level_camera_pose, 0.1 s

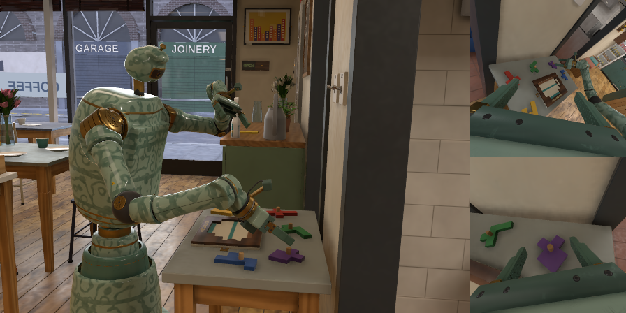R 135 396 1112, 75 61 24, 30 1 -95, 85. L 3 128 1625, 37 50 -79, -75 -34 -57, 110. Base. Camera 466, 0 16 99, 100 -2 0
R534599528575561524530501405085 L501532656537550421425466443110 B500500500

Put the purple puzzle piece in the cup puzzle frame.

R534600528575561524530501405045
